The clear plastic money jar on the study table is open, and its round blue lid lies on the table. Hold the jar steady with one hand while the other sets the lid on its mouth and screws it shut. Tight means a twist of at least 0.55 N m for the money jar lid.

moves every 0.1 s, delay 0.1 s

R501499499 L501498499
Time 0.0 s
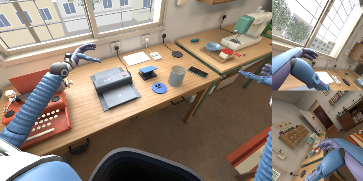C548 R621586346472509596596504528116t515473639i523611642m506611642r489611637e603679215 L442611420589520541537522410116t515527639i523389642m506389642r489389637e357649272

R501496499 L501495499
R501489498e499491500 L500488499e506496500
R500480498e498482498 L500480498e510490499
R500473498e498475499 L501472498e510484499
R501473498e499476502 L501472498e509483501
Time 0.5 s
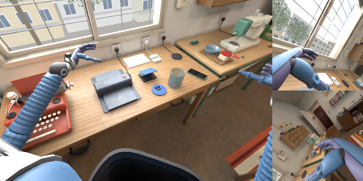C548 R621585347472509596596504528116t515473639i523611642m506611642r489611637e604681217 L442610421589520541537522410116t515527639i523389642m506389642r489389637e360653273

R501475499e499478502 L501474499e507484501
R501478500e499479500 L501477499e505483500
R501479499e498479498 L501479499e505483499
R501479498e498479497 L500479499e506484499
R500482498e496480495 L500481499e506484498
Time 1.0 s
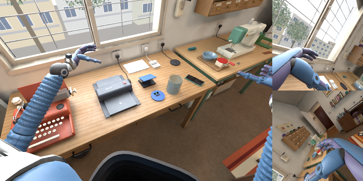C547 R621585348472510596596504528116t515473639i523611642m506611642r489611637e605679219 L443610422589520541537521410116t515527639i523389642m506389642r489389637e365656275

R500490499e495485492 L501488499e506488497
Le504496498
R501500498 L501499498
hold
hold
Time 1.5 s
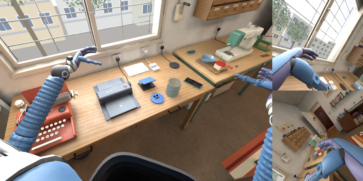C547 R621588348472510596596504528116t515473639i523611642m506611642r489611637e603680217 L443612422589520541537521410116t515527639i523389642m506389642r489389637e367657274

R501497499
hold
Lr500510501
Lr499546493
Li501500500r500570467
Lr502564441
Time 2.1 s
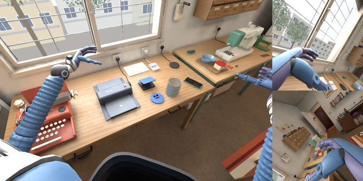C547 R621587349472510596596504528116t515473639i523611642m506611642r489611637e604680217 L443612422589520541537521410116t515527639i523389642m506389642r489405638e367657274

Lr502533447
Lr502509471
hold
Lr500500494
R500500500500499500500 L503498496499500501500
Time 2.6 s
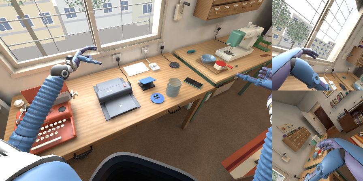C547 R621587349472510596596504528116t515473639i523611642m506611642r489611637e604680217 L443612422589520541537521410116t515527639i524389642m506389642r491469576e367657274

R500503504500497500500 L506499492496499502500
R500508508500495499500 L510500486491498504500
R500513513500493499500 L514500480487498506500
R499516517499491498500 L516501476484497507500
R498519520499489498500 L516502474483497507500
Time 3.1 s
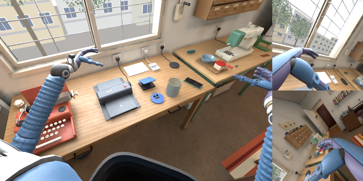C547 R620592353464511593593503536116t515473639i523611642m506611642r489612637e609678214 L447613416586532540538510408116t515527639i524389642m506389642r491469571e371661274

R498520522499488498500 L517502474483497507500
R497521523499488498500e532486492 L517501475483497508500
R497521524500488497500 L517501475483497508500
R498522524500487497500 L517502475483498508500
R498522524499487498500 L518503475483498508500
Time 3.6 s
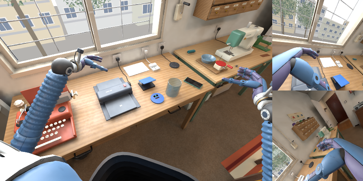C547 R617604366445514583583499555116t515473639i523611642m506611642r489612637e625671211 L455617402578554532545487412116t515527639i524389642m506389642r491469571e369657282

R497521523499488498500 L518502476483497507500
R497521523499488498500 L518502477483497507500
R497521524499487498500 L518503478482498508500
R497521524499487497500 L518503480482498508500
R497521524499488497500 L519504483483498507500e504483539
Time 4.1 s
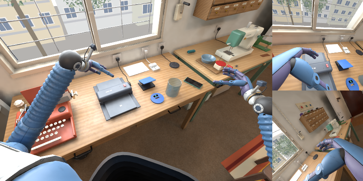C547 R614615377430517569570498572116t515473639i523611642m506611642r489612637e641660213 L463620391570570518552469421116t515527639i524389642m506389642r491469571e369652294

R496521524499488497500 L521504486483498507500e500476541
R496521524499488498500 L521505488482498507500e501473543
R497520525498488498500e522473528 L526507490485497508500e504471545
R497522525498488497500e509485532 L535512491490496510500e507469547
R496520524499488497500 L540514495494495510500e514470548
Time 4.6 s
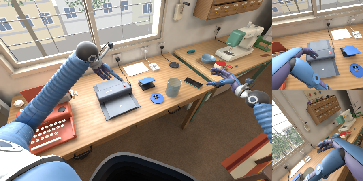C547 R612628390417522551552497586116t515473639i523611642m506611642r489612637e657644224 L474625382559581499562454436116t515527639i524389642m506389642r491469571e370641315

R495518521499489497500 L540514501497495509500e519472546
R496516520499490497500 L541515506499495508500e522469547
R495516520499490498500 L541515510499496508500e525465548
R495517521500490498500 L541515513499496508500e530463547
R495518522500489497500 L543515514499495508500e537463546
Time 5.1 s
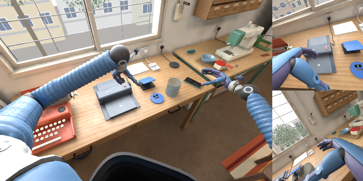C547 R609639401409527532533497594116t515473639i523611642m506611642r489612637e652645240 L495634383543590499575463445116t515527639i524389642m506389642r491469571e380623341

R495519523499489497500 L544516515499495509500e543463545
R495520524499489497500 L546518515499495509500e550465542
R495521525499488497500 L547518516499495509500e555468538
R494520525499488497500 L548518516499495509500e561470534
R493520523499488497500 L548518516499495509500e564474528
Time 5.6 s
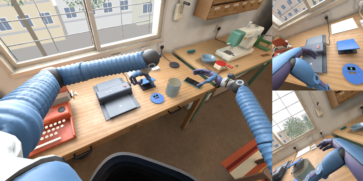C547 R606651413406531512511497599116t515473639i523611642m506611642r489612637e642645261 L518645392527596500585476453116t515527639i524389642m506389642r491469571e404604363

R492521519499488497500 L547520515499494510500e567478522
R489521514499488497500 L545523515499494510500e568482516
R487523508499489497500 L535530511500495509500e560483511
R485522503499490497500 L521538506500496508500e548481508
R486518499500491497500 L509538502500496507500e536484505
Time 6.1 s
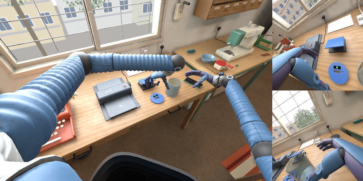C547 R601664421407534490489499599116t515473639i523611642m506611642r489612637e631638283 L541659400509600500593492463116t515527639i524389642m506389642r491469571e438592373

R488513498500493497500 L502532500500497505500e528489503
R492507498500496498500 L499520499500498503500e518494501
L498507499
hold
hold
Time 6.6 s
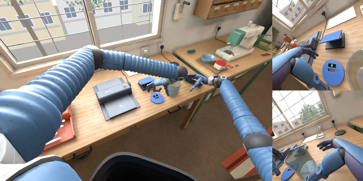C547 R597672420409537480478500598116t515473639i523611642m506611642r489612637e626635289 L543674400500600500595500468116t515527639i524389642m506389642r491469571e449587375

hold
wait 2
R498496499 L498497499
hold
L499497499
hold
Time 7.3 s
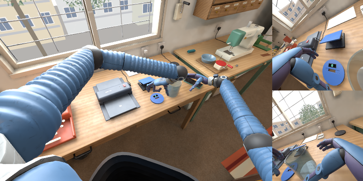C547 R597671420409537480478500598116t515473639i523611642m506611642r489612637e627635289 L543673400500600500595500468116t515527639i524389642m506389642r491469571e449586375

hold
R486504499t500501501i500499500m500499500r500499500 L498510503t500499501i500501500m500501500
R473510499499499499500t500503501i500498500r500497500 L497522505t500497501i500502500m500502500r500500499
R465514497t500514505i500492502m500495501 L497529505t500487505i499507502m500507501r500499497
R466512496t500502501i500498500m500498500 L497528505t500499500i500502500m500502500r501500500e509514496
R468512494 L498523503r500500501e509510497
